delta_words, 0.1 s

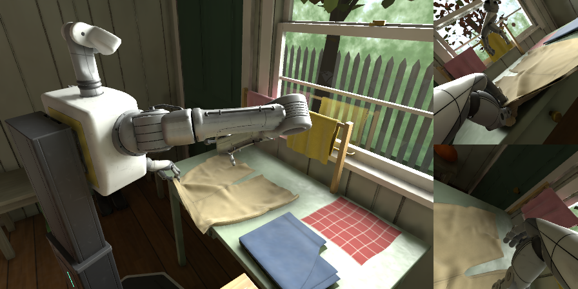R 61 625 1066, 21 98 6, 11 -9 99, 79, tips 11 4 134, 25 98 136, 7 98 135, -11 99 131. L -229 760 1070, 39 91 10, -89 40 -22, 0, tips 20 -55 129, 23 -68 137, 5 -60 134, -11 -57 132. Base. Camera 1598, -1 46 89, 100 2 0

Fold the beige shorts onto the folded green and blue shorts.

R right 0t500500500i500499500m500500500r500500500 L right 3 near 8 cw 2t502476485i499529488m500509496r500500500 B505497516
